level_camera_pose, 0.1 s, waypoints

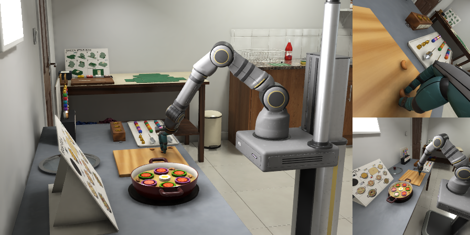R -55 596 1793, 0 100 -1, -37 1 93, 4, tips 13 27 105, 13 51 106, 5 37 62. Base. Camera 1424, 0 24 97, 100 0 0
R486649698500600499463501593004t500500500i500500500m500500500 B500500500

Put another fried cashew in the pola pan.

R486649698500600500462500593000t500502499i500495498 B500499500
